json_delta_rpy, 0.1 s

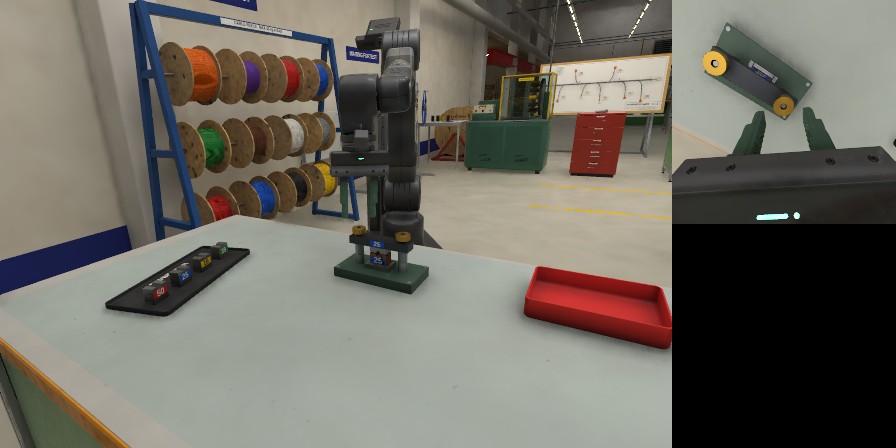R 519 -205 1049, 8 -4 -100, 1 -100 4, 44. Base. Camera 1241 -298 1257, -95 6 -30, 8 100 -5

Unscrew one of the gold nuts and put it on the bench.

{"arm": {"position": {"x": 1.8, "y": 0.2, "z": -8.6}, "rotation": {"roll": 0.2, "pitch": 1.1, "yaw": -0.7}}}
